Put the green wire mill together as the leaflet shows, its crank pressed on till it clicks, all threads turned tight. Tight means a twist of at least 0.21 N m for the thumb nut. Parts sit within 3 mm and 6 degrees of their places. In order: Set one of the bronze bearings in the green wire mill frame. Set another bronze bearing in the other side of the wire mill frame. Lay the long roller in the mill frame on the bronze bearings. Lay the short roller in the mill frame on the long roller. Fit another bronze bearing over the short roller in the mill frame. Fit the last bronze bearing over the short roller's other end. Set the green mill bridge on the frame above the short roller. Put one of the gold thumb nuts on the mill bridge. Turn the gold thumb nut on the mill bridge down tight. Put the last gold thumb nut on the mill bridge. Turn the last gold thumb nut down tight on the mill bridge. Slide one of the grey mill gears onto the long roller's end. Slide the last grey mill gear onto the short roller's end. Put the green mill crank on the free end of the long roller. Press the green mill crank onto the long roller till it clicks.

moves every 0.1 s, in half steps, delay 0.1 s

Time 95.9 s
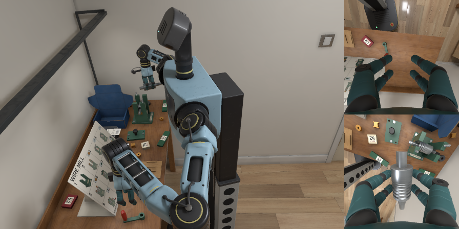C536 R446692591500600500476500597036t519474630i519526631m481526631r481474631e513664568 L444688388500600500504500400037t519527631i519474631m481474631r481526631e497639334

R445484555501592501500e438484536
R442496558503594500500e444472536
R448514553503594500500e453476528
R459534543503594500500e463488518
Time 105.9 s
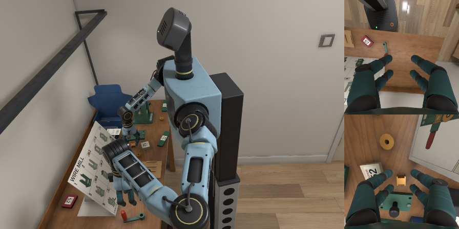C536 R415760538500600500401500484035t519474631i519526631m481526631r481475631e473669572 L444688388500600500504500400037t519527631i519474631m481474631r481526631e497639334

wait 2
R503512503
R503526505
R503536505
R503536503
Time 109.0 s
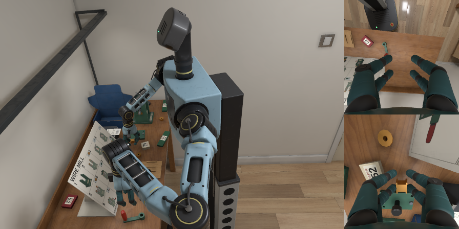C536 R415758540498600501400498491018t519483631i519517631m481519632r481481632e474667573 L444689388501600500504500400037t519527631i519474631m481474631r481526631e497639334

R504370549505576510500m500493498e517390550
R504368547505578510500r500507497e544430532
R506366548506578511500m500493497e576486509
R508372560508580512500r500508497e596534489
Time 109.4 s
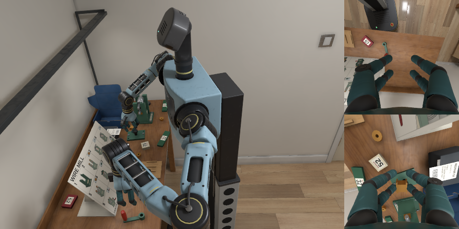C536 R415737548494600505405493531018t519483631i519517631m481519632r481481632e478650582 L444689388501600500504500400037t519527631i519474631m481474631r481526631e497639334

R510384579508582512500m500492497e591546479
R510414600506584514500e578548473
R511450620505584515500e567556464
R512480634504582517500m500491497r500509497e556554461
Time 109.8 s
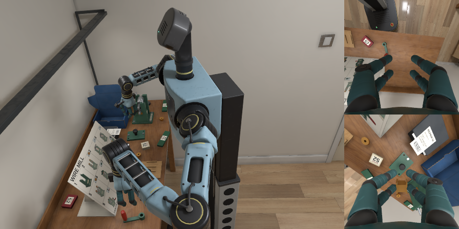C536 R416718559490599511430485570018t519483631i519517631m481518631r481482631e493656579 L444688388500600500504500400037t519527631i519474631m481474631r481526631e497639334

R514496641504578520500
R515500639504576520500
R515500637503574521500
R514504620502566518500m500490497r500510497
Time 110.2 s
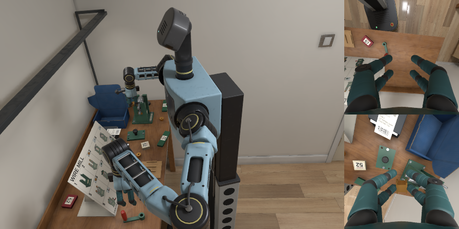C536 R417715585486597518475478594018t519483631i519517631m481518631r481482631e502665572 L444688388500600500504500400037t519527631i519474631m481474631r481526631e497639334

R511514593501550514500
R509526562502534510500
R506534532e501506496
R505530512r500511496
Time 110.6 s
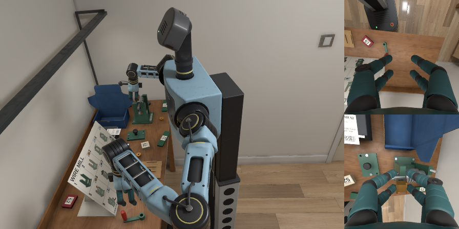C536 R418717599484596522502478597018t519483631i519517631m481518631r481482631e502667571 L444688388500600500504500400037t519527631i519474631m481474631r481526631e497639334

Rm500489497
R503506500
Rr500511496
R503500500r500512497
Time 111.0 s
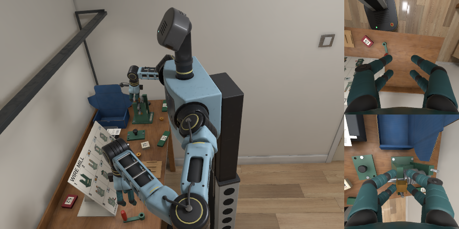C536 R418721601484596524506477597018t519483631i519517631m481518631r481482631e502668571 L444688388500600500504500400037t519527631i519474631m481474631r481526631e497639334

hold
Rm500488496
Rr500512496
hold
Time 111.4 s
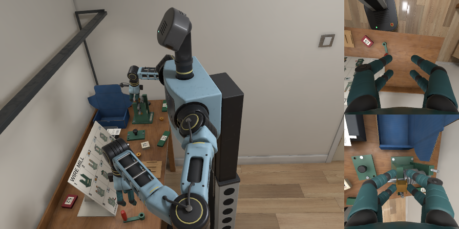C536 R418721601484596524506477597018t519483631i519517631m481518632r481482632e502668571 L444688388500600500504500400037t519527631i519474631m481474631r481526631e497639334

Rm500487496r500513495
R503500497
R503506497499500501500
R503512494497502503500
R504514496m500486495
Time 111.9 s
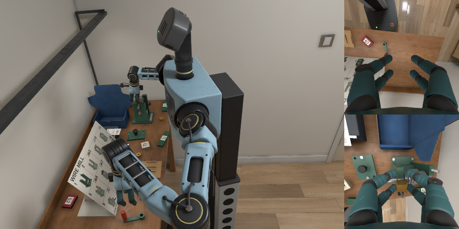C536 R419722600484596523506477597018t519483631i519517631m481518632r481482631e502668570 L444688388500600500504500400037t519527631i519474631m481474631r481526631e497639334

R503512497r500513495
R501510499
R501508499m500485495
R504504501
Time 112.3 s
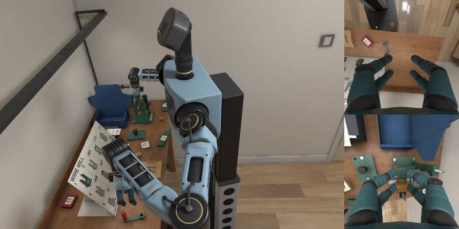C536 R419724600483596523507478597018t519483631i519517631m481518632r481482631e502669570 L444688388500600500504500400037t519527631i519474631m481474631r481526631e497639334

R506502503m500485494
R507500504494500497500m500485494
R506500505490500493500r500514494
R502502507481500488500m500485494
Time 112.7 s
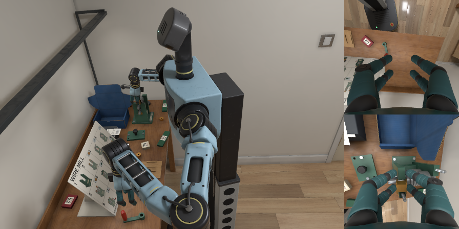C536 R419725600484596521507480598018t519483631i519517631m481518631r481482632e503669569 L444688388500600500504500400037t519527631i519474631m481474631r481526631e497639334

R499504510475500483500
R498506509472500480500r500515494
R496506504473500482500m500485494
R496506502481500485500
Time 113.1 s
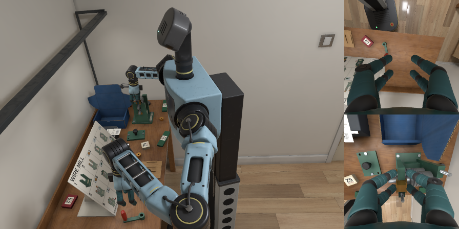C536 R419726602494600506505495600018t519483631i519517631m481517631r481482631e494667573 L444688388500600500504500400037t519527631i519474631m481474631r481526631e497639334

R497506500487500491500r500516494
hold
R501502499m500484494
R503500497r500516494
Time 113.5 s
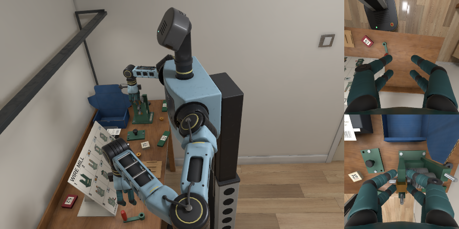C536 R418727602498600500505500600018t519483631i519517631m481518631r481482631e491666574 L444688388500600500504500400037t519527631i519474631m481474631r481526631e497639334

hold
Rr500517494
hold
hold
Rm500483494
Rr500517494
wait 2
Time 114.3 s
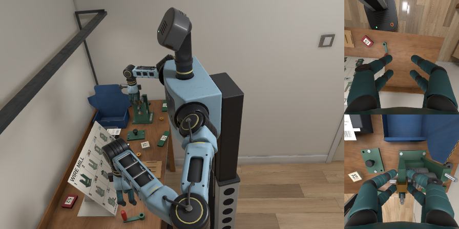C536 R418727602498600500505500600018t519483631i519517631m481518631r481482631e490666574 L444688388500600500504500400037t519527631i519474631m481474631r481526631e497639334

Rm500482493
R501500499t500494500i500506501m500488495r500511495
Rt500491500i500510500m500493495r500506495
Rm500495496r500504496
Rt500495500i500506500m500496496r500503496
Rm500497498r500502498
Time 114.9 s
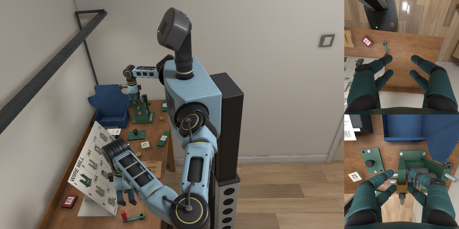C536 R418728602498600500505500600034t519475631i519525631m481519630r481482629e490667574 L444688388500600500504500400037t519527631i519474631m481474631r481526631e497639334

Rm500498498r500500499
Rm500500499r500499500
Rm500501500r500498500
Rm500502501r500497501
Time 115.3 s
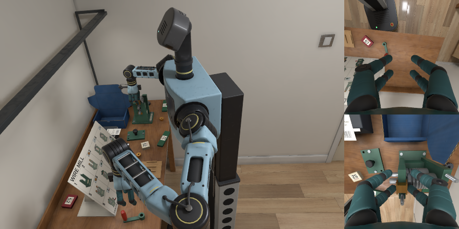C536 R418728602498600500505500600037t519474631i519526631m481519628r481480629e490667574 L444688388500600500504500400037t519527631i519474631m481474631r481526631e497639334

Rm500503502r500495502
Rm500505502r500495502
Rm500505502r500495502
Rm500504501r500497501
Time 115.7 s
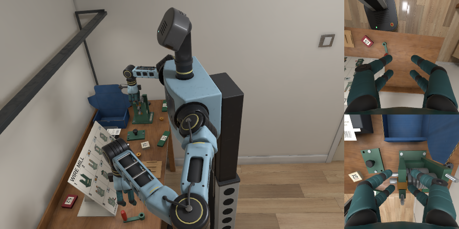C536 R418727602498600500505500600037t519474631i519526631m481522630r481477630e490667574 L444688388500600500504500400037t519527631i519474631m481474631r481526631e497639334

R503498500m500503501
Rm500503501
hold
hold
Rm500502500
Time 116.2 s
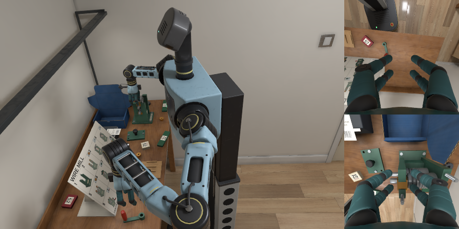C536 R418727602498600500505500600037t519474631i519526631m481526631r481474631e490666574 L444688388500600500504500400037t519527631i519474631m481474631r481526631e497639334

Rm500502500
Rm500502500
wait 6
Rm500499500
hold
hold
hold
hold
hold
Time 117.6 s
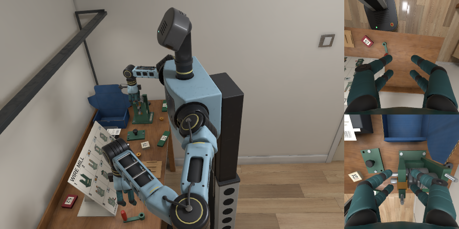C536 R418727602498600500505500600037t519474631i519526631m481527631r481474631e490666574 L444688388500600500504500400037t519527631i519474631m481474631r481526631e497639334

Rm500499500
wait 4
Rm500499500
R501496499
R501480499
R503456500m500499500
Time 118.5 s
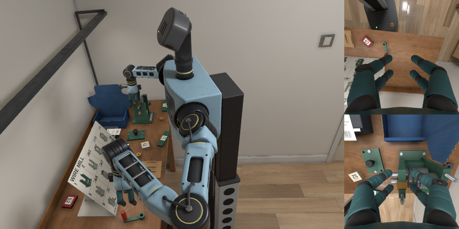C536 R418727602498600500505500600037t519474631i519526631m481527631r481474631e490666574 L444688388500600500504500400037t519527631i519474631m481474631r481526631e497639334

R503422500
R503394500e502474515
R503372497e497468519
R502360491499498499500e493464520
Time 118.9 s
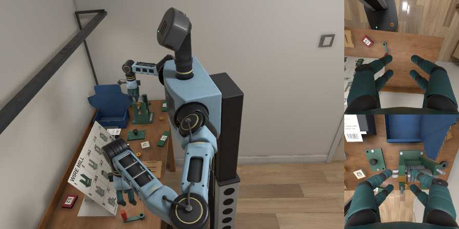C536 R418714602498600500505500600037t519474631i519526631m481526631r481474631e491663576 L444688388500600500504500400037t519527631i519474631m481474631r481526631e497639334

R503364470499484499500e496456523
R502380440500468497500e501458520
R503414404501448499500e511458518
R506450374501434499500e513468512
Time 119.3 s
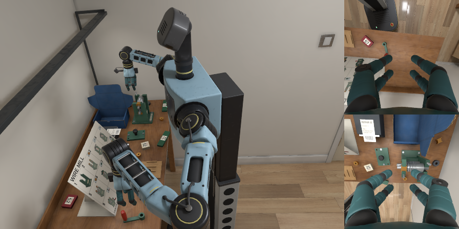C536 R418695598498600500498500600037t519474631i519526631m481526631r481474631e491658579 L444688388501600500504500400037t519527631i519474631m481474631r481526631e497639334

R508478357499426499500
R507492351499422499500
R506498350499420499500
R506500350499420499500
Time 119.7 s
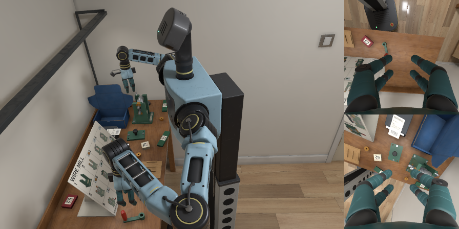C536 R419688573498600501454499589037t519473631i519526631m481526631r481474631e492654580 L444688388501600500504500400037t519527631i519474631m481474631r481526631e497640334

R506500350497418497500e461474514
R506500350497418497500e447460517
R507500348497418497500e432456517
R506500347497420500500e411440512
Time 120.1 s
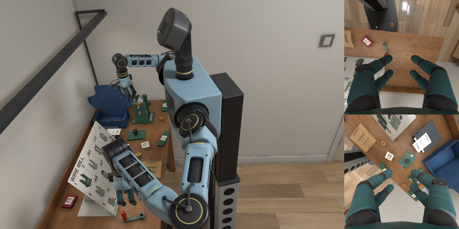C536 R419688552499600501423499563037t519473631i519526631m481526631r481474631e487651582 L444689388501600500504500400037t519527631i519474631m481474631r481526631e497640334

R506498350497420500500
R507498351497420500500
R508500359499424499500
R508500368497430497500
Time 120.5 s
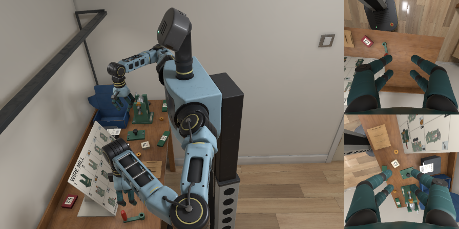C536 R419688526499600501402499522037t519474631i519526631m481526631r481474631e470637583 L444688388500600500504500400037t519527631i519474631m481474631r481526631e497640334

R508500392496442499500e395384441
R507500417496456499500e423426448
R506500452
R504500477497488500500
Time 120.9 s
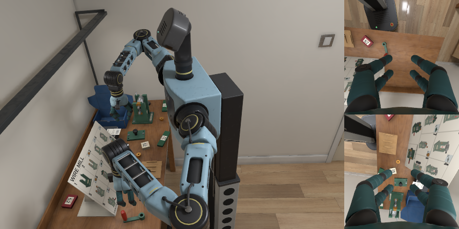C536 R420688507500600502401500486037t519474631i519526631m481526631r481474631e450615575 L444689388501600500504500400037t519527631i519474631m481474631r481526631e497639334

hold
R503500500497498500500
hold
hold
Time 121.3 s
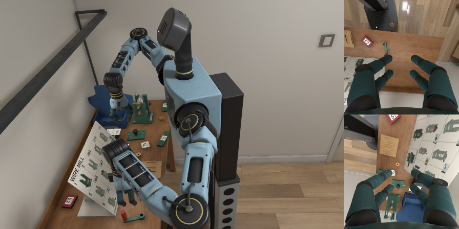C536 R420688504500600500402500481037t519474631i519526631m481526631r481474631e448614573 L444688388500600500504500400037t519527631i519474631m481474631r481526631e497639334

B499498502
B496492505
B492481510
B488470515
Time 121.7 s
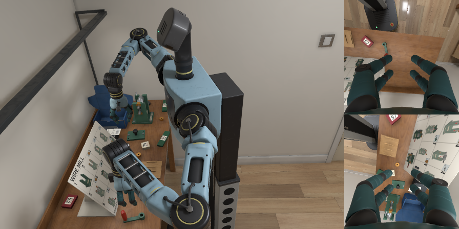C536 R420688504500600500402500480037t519474631i519526631m481526631r481474631e447614576 L445689388501600500505500400037t519527631i519474631m481474631r481526631e500639337

B485459520
B482451525
B479444528
B477440531
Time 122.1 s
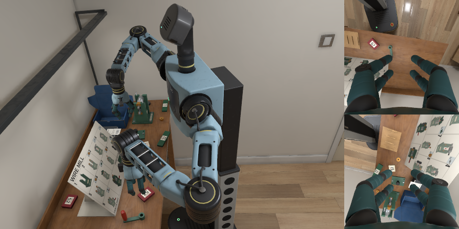C536 R421688516500600500403500475037t519474631i519526631m481526631r481474631e445614587 L452688401500600500510500400037t519527631i519474631m481474631r481526631e507640351

B476437532
B476436533
B477437532
B478440531
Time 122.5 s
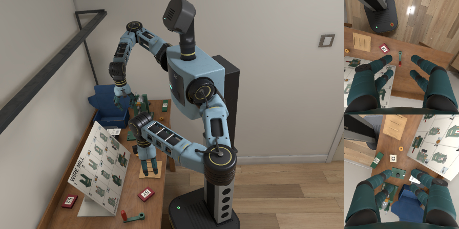C536 R420688535500600500406500466037t519474631i519526631m481526631r481474631e437614607 L461689423500600500519500402037t519527631i519474631m481474631r481526631e522639378

B480445528
B482452524
B485461520
B489471515
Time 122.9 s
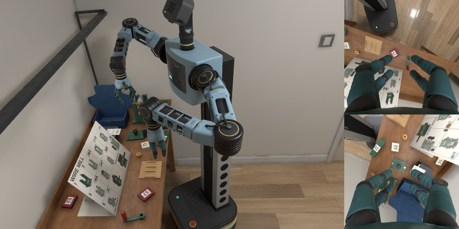C536 R417688552500600499409500458037t519474631i519526631m481526631r481474631e428614625 L468688445501600499527499404037t519527631i519474631m481474631r481526631e532639404

B493482510
B497492504
hold
hold
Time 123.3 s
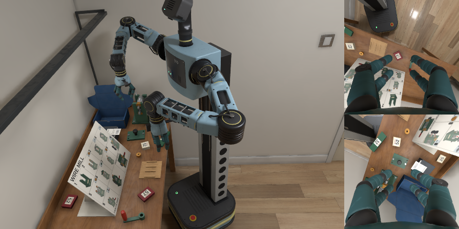C536 R416688558500600499410500456037t519474631i519526631m481526631r481474631e424613631 L470688452501600500530499405037t519527631i519474631m481474631r481526631e536639414

hold
hold
hold
hold
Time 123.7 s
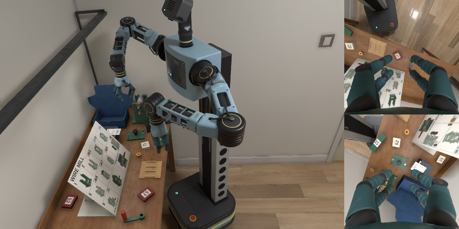C536 R416688557500600500410500456037t519474631i519526631m481526631r481474631e425614631 L470689451500600500530500405037t519527631i519474631m481474631r481526631e536639413

hold
hold
hold
hold
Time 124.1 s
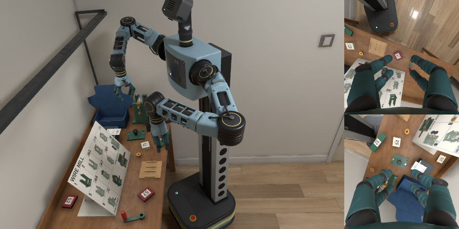C536 R416688558500600500410500456037t519474631i519526631m481526631r481474631e425614631 L470689452501600500530500405037t519527631i519474631m481474631r481526631e536639413

hold
hold
hold
R496498523
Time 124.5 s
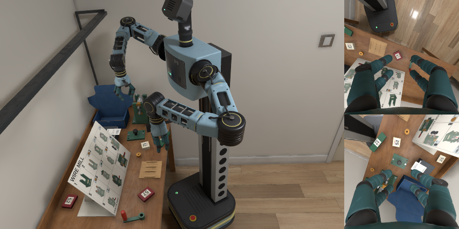C536 R416688558500600500410500456037t519474631i519526631m481526631r481474631e425614631 L470688452500600500530500405037t519527631i519474631m481474631r481526631e536639413

R491498549
R482498586
R477500616
R472500636e628664576
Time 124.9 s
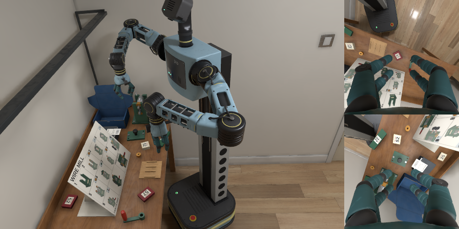C536 R414688564500600500410500456037t519474631i519526631m481526631r481474631e431621638 L470689451501600500530500405037t519527631i519474631m481474631r481526631e536639413

R471502646501500501500e636658549
R470502650e627622525
R470502653e614588511
R470502653506500500500e595560505
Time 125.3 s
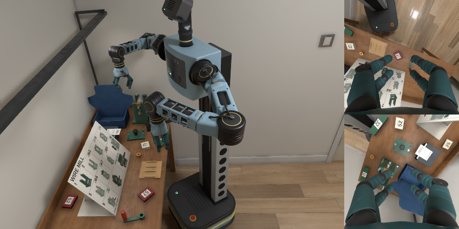C536 R409688587500600498411499455037t519474631i519526631m481526631r481474631e453647649 L470688452500600500530500405037t519527631i519474631m481474631r481526631e536639413

R470500653e572536500
R469500655e554520500
R471500656e543512500
R469500655504500501500e530502503
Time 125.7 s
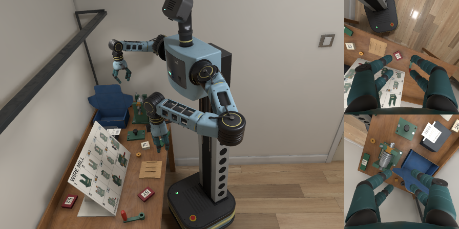C536 R404688612500600498411499455037t519474631i519526631m481526631r481474631e467656649 L470689452500600500530500405037t519527631i519474631m481474631r481526631e536639413

R470504653e516494503
R470518648e509490505
R472542639
R478578612
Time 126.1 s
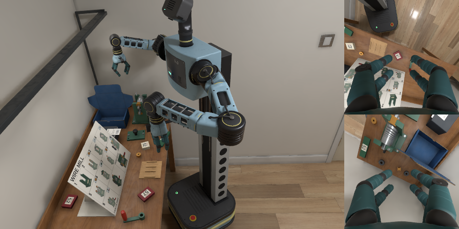C536 R398689637500600498411500455037t519474631i519526631m481526631r481474631e471656650 L470688452500600500530500405037t519527631i519474631m481474631r481526631e535639413

R485610583
R493632547
R498644523
R500650508e499522489
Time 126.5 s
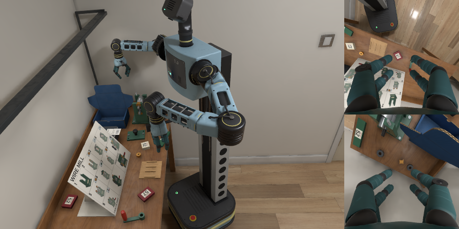C536 R394709653501600499411500455037t519474631i519526631m481526631r481474631e471658649 L470688452500600500530500405037t519527631i519474631m481474631r481526631e535639413

R503652503e492524488
R504652501
R504650501
R503646500
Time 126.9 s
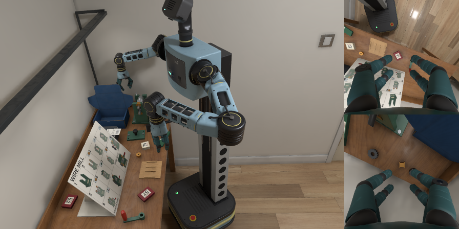C536 R394731654501600500411500455037t519474631i519526631m481526631r481474631e469661647 L470688452500600500530500405037t519527631i519474631m481474631r481526631e535639413

R503634500
R503608500
R503578500
R503544500
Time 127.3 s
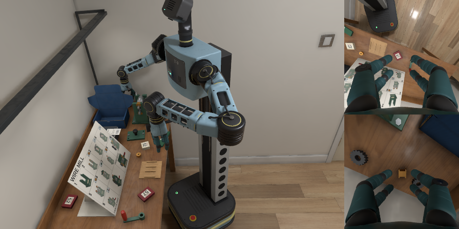C536 R395756654501600500411500455037t519473631i519526631m481526631r481474631e463669641 L470688452500600500530500405037t519527631i519474631m481474631r481526631e535639413

hold
hold
hold
hold
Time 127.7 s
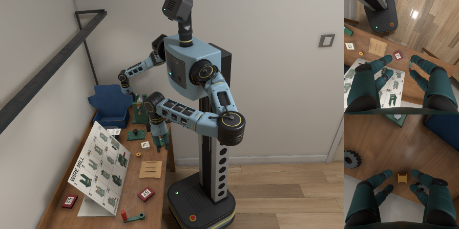C536 R395760654500600500411500455037t519473631i519526631m481526631r481474631e462671640 L470688452501600500530500405037t519527631i519474631m481474631r481526631e535639413

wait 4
R501498501
hold
R501500501
hold
hold
hold
R504510496500502500500
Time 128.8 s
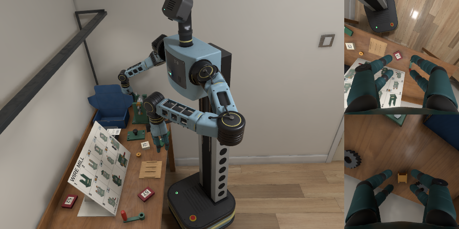C536 R395760654500600500411500455037t519473631i519526631m481526631r481474631e462671640 L470688452501600500530500405037t519527631i519474631m481474631r481526631e535639413

R502522491
R502532489500504500500
R502534491
R503534494
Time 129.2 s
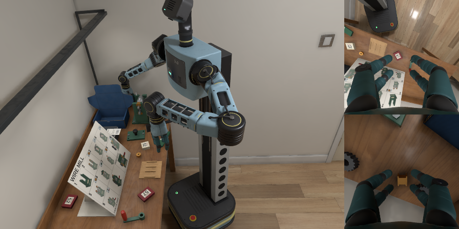C536 R395764653500600500410500456037t519473631i519526631m481526631r481474631e460673638 L470688452501600500530500405037t519527631i519474631m481474631r481526631e535639413

R501528499
R503518500
hold
hold
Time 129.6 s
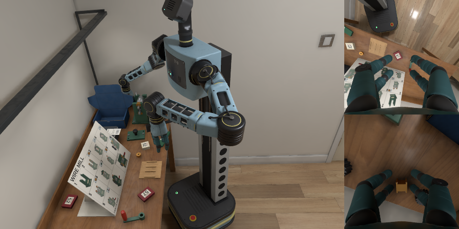C536 R395768652500600500410500457037t519473631i519526631m481526631r481474631e459675636 L470688452501600500530500405037t519527631i519474631m481474631r481526631e535639413

Rt500505500i500495500m500495500r500505500
hold
Rt500505500i500495500m500495500r500505500
Rt500505500i500495500m500495500r500505500
